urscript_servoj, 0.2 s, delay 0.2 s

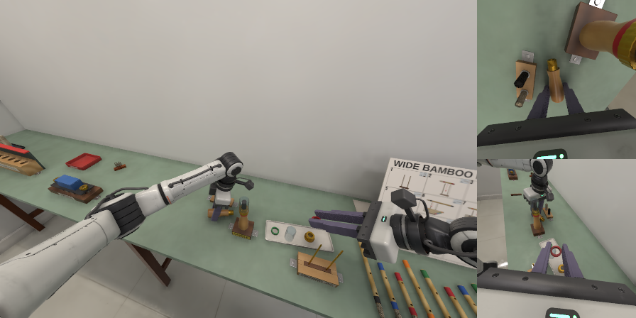R joints 16 51 -17 125 -105 63 -19, 458 -140 169, 42 66 -62, 85 -53 0, 28. L joints 56 20 -62 74 48 -108 151, 506 198 16, -8 26 -96, -95 -30 0, 34. Torso joints 390. Base. Camera 155 19 574, 78 18 -60, 22 -97 0
servoj([0.2764, 0.8926, -0.3029, 2.1731, -1.8375, 1.0950, -0.3275]) # right
rq_move(199) # right
servoj([0.9786, 0.3446, -1.0832, 1.2850, 0.8291, -1.8812, 2.6280]) # left
rq_move(187) # left
set_torso([0.390])
set_base([0.000, 0.000, 0.0000])

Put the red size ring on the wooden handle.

servoj([0.2763, 0.8927, -0.3029, 2.1740, -1.8381, 1.0950, -0.3267]) # right
rq_move(204) # right
servoj([0.9874, 0.3803, -1.0399, 1.3866, 0.8578, -1.9420, 2.6548]) # left
rq_move(207) # left
set_base([0.000, 0.000, -0.0002])
